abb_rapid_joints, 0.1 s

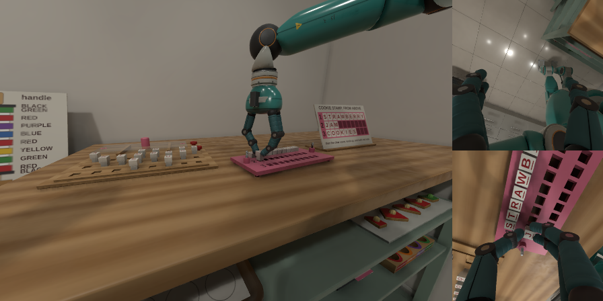R joints 96 114 -78 127 -78 75 33, 362 -399 47, -1 1 -100, -100 -4 1, 11, tips 0 -14 146, 12 11 145, -12 16 147. L joints 44 107 27 124 -48 115 -32, 289 332 258, 0 0 -100, 0 -100 0, 126, tips 0 75 145, 12 -74 147, -12 -74 147. Torso joints 398. Base. Head -46 14. Camera 163 -67 135, 68 -70 -24, -72 -70 0
T_ROB_R: MoveAbsJ [95.7,114.5,-77.6,127.4,-77.9,75.1,33.0], vmax, fine, tool0;
T_ROB_R: g_MoveTo 10.5;
T_ROB_R: Set_thumb [0.0,-14.0,145.6];
T_ROB_R: Set_index [11.5,11.2,145.3];
T_ROB_R: Set_middle [-11.5,16.0,146.8];
T_ROB_L: MoveAbsJ [43.7,107.0,27.3,124.2,-48.3,114.6,-32.4], vmax, fine, tool0;
T_ROB_L: g_MoveTo 126.1;
T_ROB_L: Set_thumb [0.0,75.1,145.4];
T_ROB_L: Set_index [11.5,-74.1,146.5];
T_ROB_L: Set_middle [-11.5,-74.1,146.5];
Set_torso [398.0];
Set_base [0.0,0.0,0.0];
Set_head [-45.8,14.0];

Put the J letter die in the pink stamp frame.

T_ROB_R: MoveAbsJ [95.3,114.3,-77.9,127.5,-78.4,74.5,33.1], vmax, fine, tool0;
T_ROB_R: g_MoveTo 0.0;
T_ROB_R: Set_thumb [0.0,-9.2,143.7];
T_ROB_R: Set_index [11.5,11.1,145.3];
T_ROB_R: Set_middle [-11.5,9.0,144.7];
